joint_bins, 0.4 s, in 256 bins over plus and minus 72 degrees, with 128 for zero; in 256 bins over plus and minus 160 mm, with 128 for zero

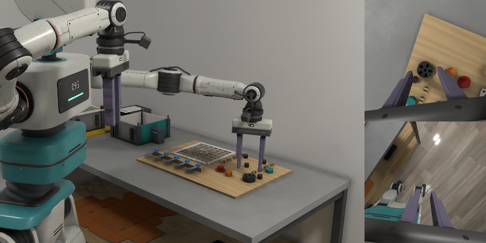R joints 137 44 -98 113 -50 100 -110, 330 -175 1189, 0 0 -100, 0 -100 0, 26. L joints 84 23 -84 33 -96 88 -83, 639 312 916, -1 0 -100, -100 5 1, 61. Torso joints 389. Base. Camera 761 -1284 1521, -21 94 -27, 97 23 2

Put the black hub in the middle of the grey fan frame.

128 128 128 128 128 128 128 52 127 127 128 126 128 126 127 122 128 128 128 128
